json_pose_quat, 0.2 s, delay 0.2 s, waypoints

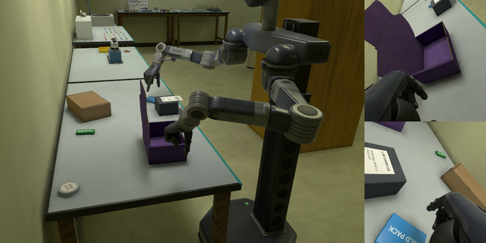R 430 -579 90, 0 0 -100, 72 69 0, 64, tips 15 -7 124, 15 101 125, 6 44 74, -10 40 66, -21 39 60. L 453 268 137, 0 -1 -100, -33 94 0, 24, tips 15 -20 124, 15 -75 125, 6 -43 74, -10 -40 66, -22 -39 59. Base. Camera 677 1198 677, -22 -89 -41, -97 23 2
{"right": {"position": [0.430, -0.579, 0.090], "rotation": [0.002, 0.391, 0.920, 0.001], "gripper": 0.064, "thumb": [0.015, -0.007, 0.124], "index": [0.015, 0.101, 0.125], "middle": [0.006, 0.044, 0.074], "ring": [-0.010, 0.040, 0.066], "little": [-0.021, 0.039, 0.060]}, "left": {"position": [0.453, 0.268, 0.137], "rotation": [0.002, 0.170, -0.986, 0.002], "gripper": 0.024, "thumb": [0.015, -0.020, 0.124], "index": [0.015, -0.075, 0.125], "middle": [0.006, -0.043, 0.074], "ring": [-0.010, -0.040, 0.066], "little": [-0.022, -0.039, 0.059]}, "base": [0.000, 0.000, 0.000]}

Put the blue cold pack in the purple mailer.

{"right": {"position": [0.430, -0.578, 0.066], "rotation": [0.002, 0.391, 0.921, -0.001], "gripper": 0.063, "index": [0.015, 0.101, 0.126]}, "left": {"rotation": [0.002, 0.164, -0.986, 0.002], "thumb": [0.015, -0.019, 0.124], "little": [-0.021, -0.039, 0.059]}}
